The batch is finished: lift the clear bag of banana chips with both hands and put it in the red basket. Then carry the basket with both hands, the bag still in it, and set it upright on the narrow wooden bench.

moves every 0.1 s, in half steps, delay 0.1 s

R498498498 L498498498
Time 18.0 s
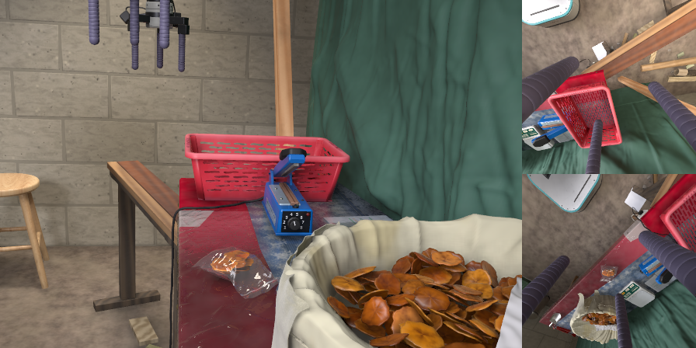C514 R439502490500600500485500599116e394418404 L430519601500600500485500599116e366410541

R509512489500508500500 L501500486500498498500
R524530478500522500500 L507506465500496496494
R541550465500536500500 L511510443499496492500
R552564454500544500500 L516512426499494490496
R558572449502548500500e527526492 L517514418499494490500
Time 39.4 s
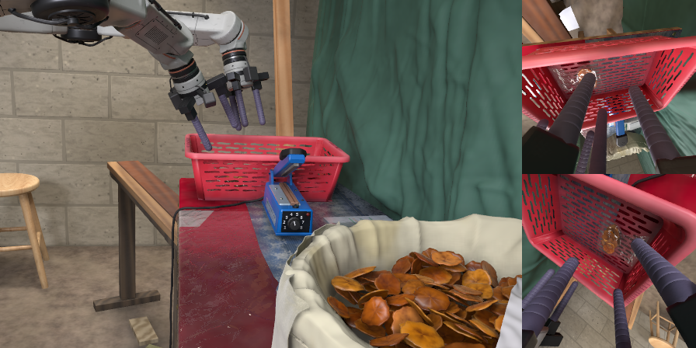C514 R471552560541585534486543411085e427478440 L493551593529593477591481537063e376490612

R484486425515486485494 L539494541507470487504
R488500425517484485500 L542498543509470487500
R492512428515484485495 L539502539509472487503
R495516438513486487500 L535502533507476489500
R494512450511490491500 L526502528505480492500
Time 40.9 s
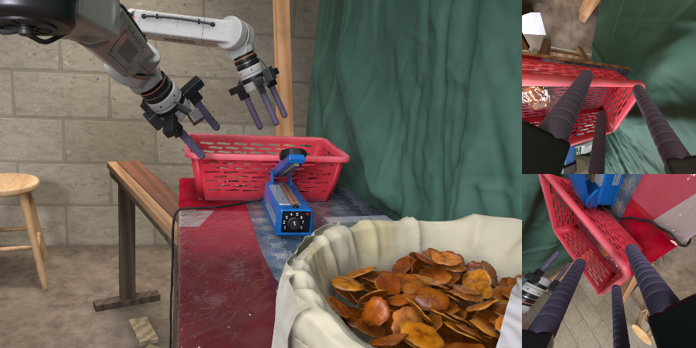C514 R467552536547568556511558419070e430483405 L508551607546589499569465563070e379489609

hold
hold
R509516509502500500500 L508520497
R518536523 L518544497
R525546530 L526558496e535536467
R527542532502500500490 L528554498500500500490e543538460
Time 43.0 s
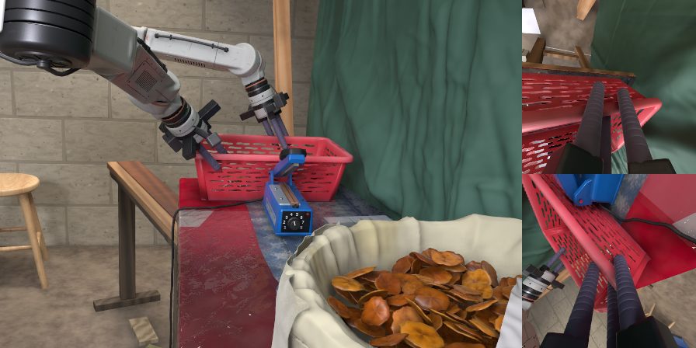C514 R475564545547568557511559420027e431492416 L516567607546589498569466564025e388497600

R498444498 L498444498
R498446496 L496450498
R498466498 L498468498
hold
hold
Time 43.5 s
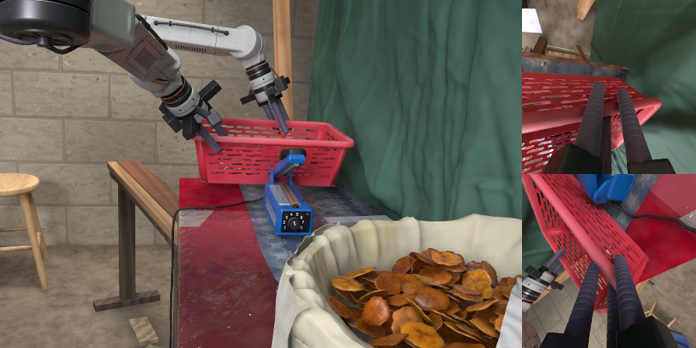C514 R475555545547568556511559420027e431486415 L516557607546589498569466564025e388492601

hold
hold
hold
R498494498502500498500
R498494498
L498498498
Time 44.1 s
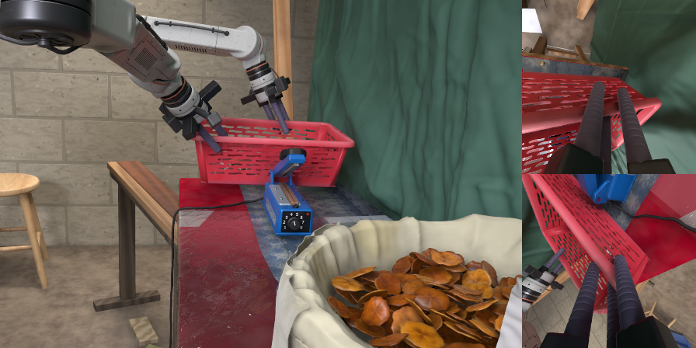C514 R475555545547568556511559420027e431486415 L516557607546589498569466564025e388492601

hold
hold
R483494511502496498500 L475496516504496500500
R468494525502492498500e501508508 L451496536504492500500e459504539
R455494538500488496500e500498530 L430496552502488498500
R447496544500486496500 L419500561502486498500
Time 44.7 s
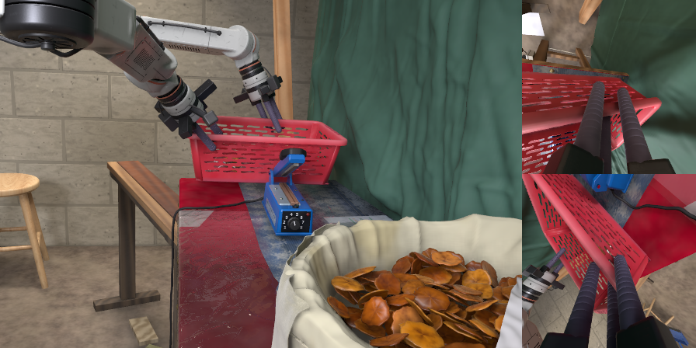C514 R470554550544568559515559421027e431486418 L507557614546589500565466567025e378492610

R446496547500486498500 L415498563502486500500
R448496546500484498500 L415496561502486502500
R448496546502484498500 L415496561504486502500
R446496549502484498500 L415498561502486502500
R446494549500484498500 L413498561502486502500e430504530
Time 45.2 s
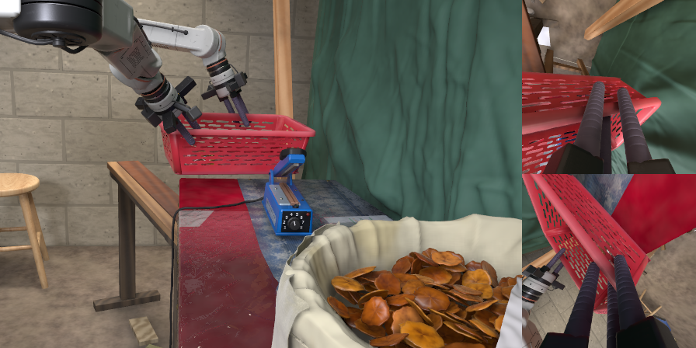C514 R455554564536568565526559424027e430486428 L483557633546589507555465576025e356490624

R446496551500484498500 L413498561502486502500e428506524
R446496551502484498500 L413498561502486502500e429504520
R448496550502484498500 L413496559502486502500
R448498550502484498500 L413498559502486502500
R448502552502484498500 L413504559502486502500
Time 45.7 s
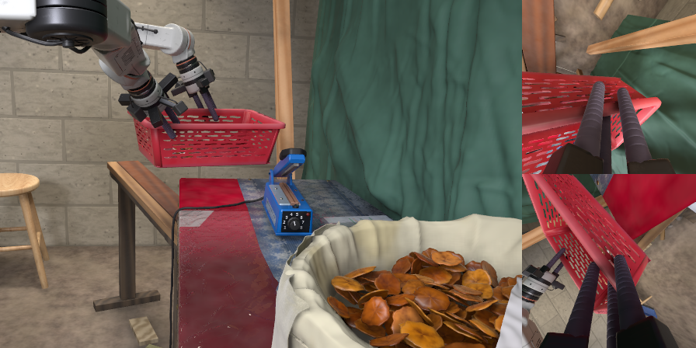C514 R441554579526568569536559428027e428487440 L459558651545589513544466583025e333491630

R448510552502484498500 L413512559502486502500
R448520552502484498500 L414522557502486502500
R452534550502486498500 L418536553502486502500
R456548546502486498500 L424550548502488502500
R463564539502488498500 L435566541502490502500
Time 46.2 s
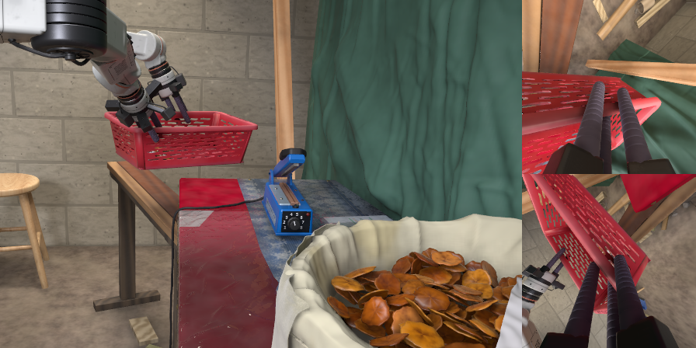C514 R428563594517568572546559433027e424494453 L436566667543588518533466588025e315492630

R469576533502490498500 L448578532502492502500
R476580524e475556540 L462582523502494502500
R483580515502496496500e477552532 L475582514
R491574507 L486574505502498504500
R494566502 L492566501
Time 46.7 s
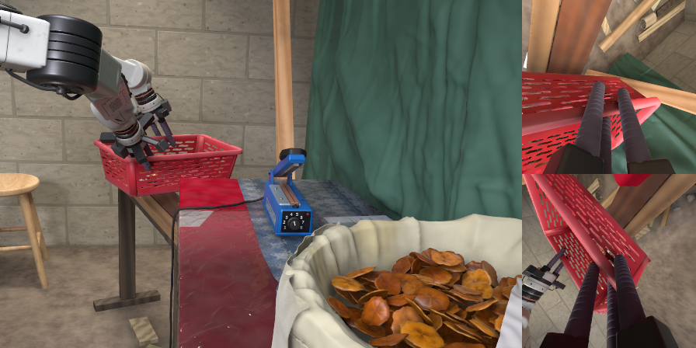C514 R422586600513568572549559436027e419509461 L427589674542588521528465590025e314494630

R498552500502498498500 L498554498
R498542498 L500546496
R498530498 L500532496
R498520500 L500522498
R498508498 L502510498
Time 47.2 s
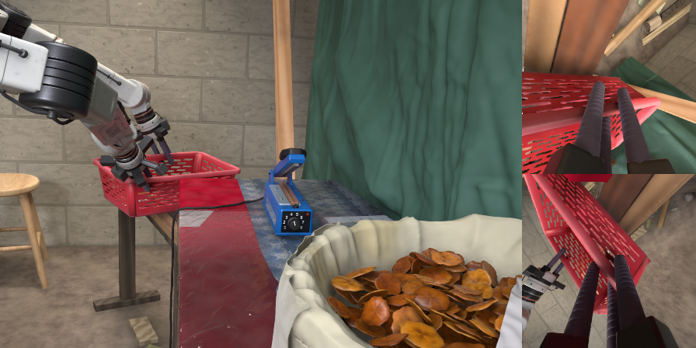C514 R422597600513568573549559436027e416517463 L426601674541589521528465590025e319496631

L502502496
hold
hold
R500500498500500500540 L502500496502502504539
hold
hold
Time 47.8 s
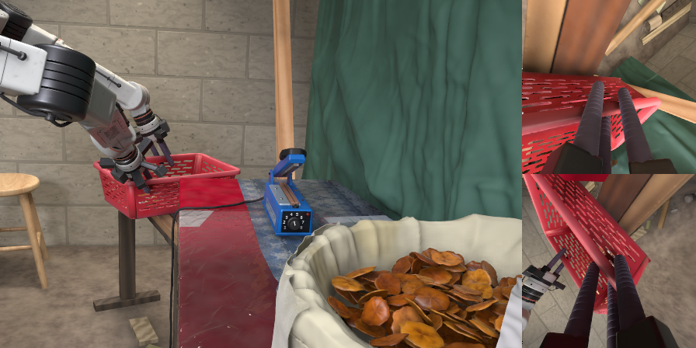C514 R422598601513568572549559436044e415517463 L426601674541589521528465589049e319496631

hold
hold
hold
R497488490500500500503 L494484496500500500504
R494474474 L485466491
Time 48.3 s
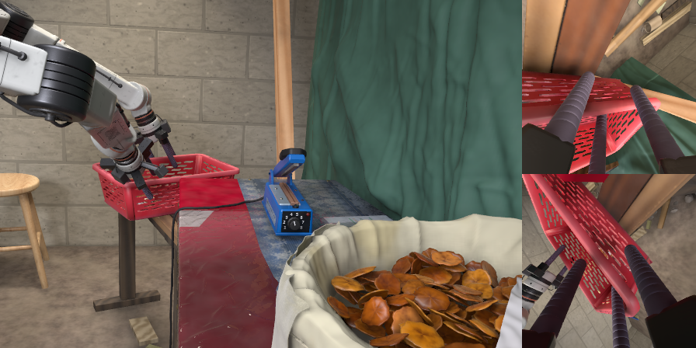C514 R422597600513568573549559436070e416517462 L426600674541589521529465589067e319496631

R491456459500500500503 L477444486500498500506
R490442449 L470424482
R490432447500500500503 L470412480500500500504
R490426447 L470410482
R490422451 L473410484
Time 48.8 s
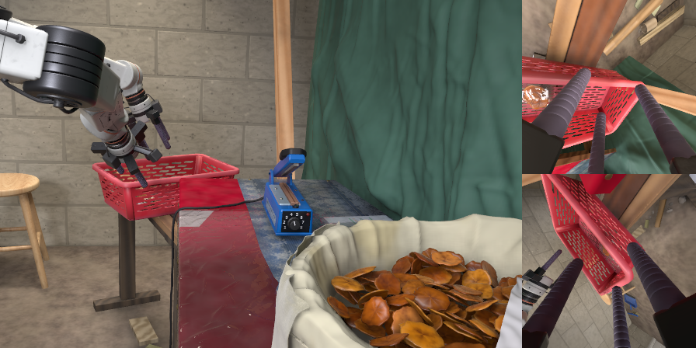C514 R420581587514567573549559436076e425507448 L419580670541589522528465589077e303494629

R490424457 L477414486e461490493
R491430465500498500504 L481422488500500500503e471488494
R493442468 L483434489e478492496
R496460478 L487454493
R497480490 L494478495
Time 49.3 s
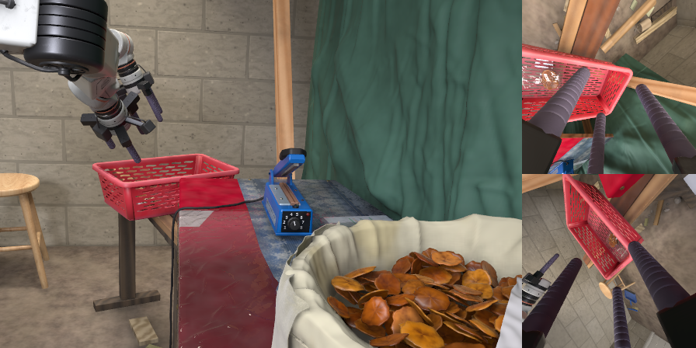C514 R418565578513567573550559436080e429495438 L414561667541589522528465589080e294492627

hold
hold
hold
hold
L498496498
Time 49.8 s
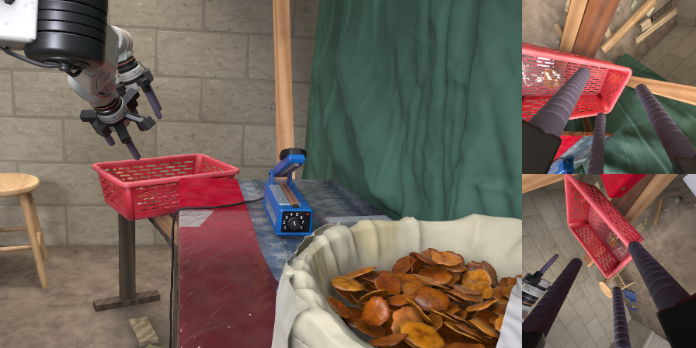C514 R418564578513568573550559436080e429495438 L414561667541589522528465589080e293492627

hold
hold
hold
hold
hold
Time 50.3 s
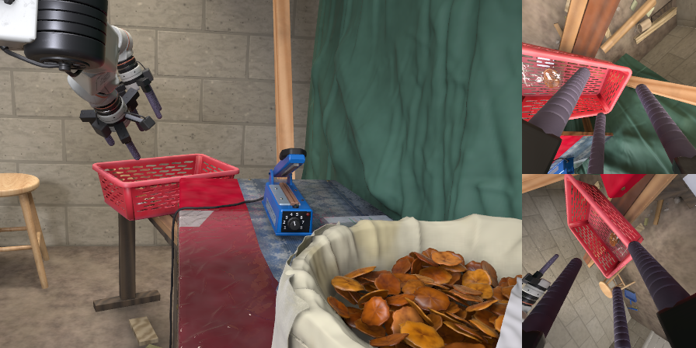C514 R418564578513568573550559436080e429495438 L414561667541589522528465589080e293492627

done
